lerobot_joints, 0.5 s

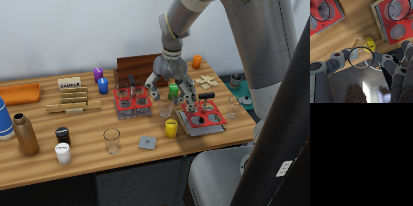R joints -77 24 -63 124 14 54 97, 462 159 171, 4 0 -100, -42 -91 -2, 49, tips 0 -38 176, 30 94 176, 0 34 178, -30 95 177. Torso joints 748. Base. Camera -257 376 761, 75 -18 -64, -20 -98 4
{"j1.pos": -76.9, "j2.pos": 23.5, "j3.pos": -62.8, "j4.pos": 123.8, "j5.pos": 14.1, "j6.pos": 54.0, "j7.pos": 97.0, "grip.pos": 32, "thumb_x.pos": 0.0, "thumb_y.pos": -38.2, "thumb_z.pos": 176.0, "index_x.pos": 30.3, "index_y.pos": 93.9, "index_z.pos": 175.9, "middle_x.pos": 0.0, "middle_y.pos": 34.5, "middle_z.pos": 177.8, "ring_x.pos": -30.3, "ring_y.pos": 94.6, "ring_z.pos": 176.6, "t1.pos": 748.2, "forward.pos": 0.0, "left.pos": 0.0, "turn_left.pos": 0.0}

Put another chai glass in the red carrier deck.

{"j1.pos": -69.1, "j2.pos": 16.8, "j3.pos": -66.5, "j4.pos": 132.5, "j5.pos": 11.4, "j6.pos": 46.6, "j7.pos": 86.5, "grip.pos": 22, "thumb_x.pos": 0.0, "thumb_y.pos": -31.3, "thumb_z.pos": 174.0, "index_x.pos": 30.3, "index_y.pos": 94.0, "index_z.pos": 175.8, "middle_x.pos": 0.0, "middle_y.pos": 23.8, "middle_z.pos": 175.3, "ring_x.pos": -30.3, "ring_y.pos": 94.2, "ring_z.pos": 176.8, "t1.pos": 748.2, "forward.pos": -0.1, "left.pos": 0.0, "turn_left.pos": 0.0}
